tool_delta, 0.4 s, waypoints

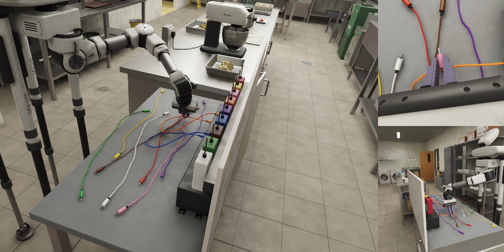R 45 680 1145, 13 86 49, 96 1 -27, 10. Base. Camera 717, 5 55 84, 100 -9 0

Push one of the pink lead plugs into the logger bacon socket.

R525511473473501546491 B500500500
